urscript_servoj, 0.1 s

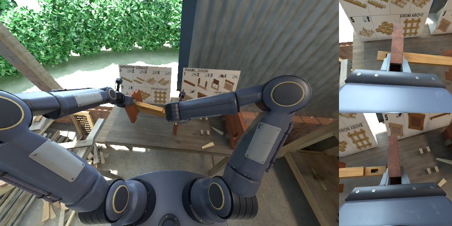R joints 3 38 53 118 92 -75 112, 459 -64 203, 59 -18 -78, -32 -95 -2, 24. L joints 2 18 -1 108 -6 16 156, 556 224 214, 61 -20 -76, -32 -95 0, 24. Torso joints 561. Base. Camera 50 0 719, 62 -2 -78, -2 -100 0
servoj([0.0557, 0.6660, 0.9215, 2.0519, 1.5971, -1.3022, 1.9531]) # right
rq_move(199) # right
servoj([0.0424, 0.3117, -0.0176, 1.8861, -0.1066, 0.2777, 2.7312]) # left
rq_move(199) # left
set_torso([0.561])
set_base([0.000, 0.000, 0.0000])

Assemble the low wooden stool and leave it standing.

servoj([0.0374, 0.6756, 0.9191, 2.0410, 1.6020, -1.3138, 1.9563]) # right
rq_move(255) # right
servoj([0.0615, 0.3070, 0.0020, 1.8877, -0.0889, 0.2786, 2.7164]) # left
rq_move(254) # left
set_base([0.000, 0.000, 0.0001])
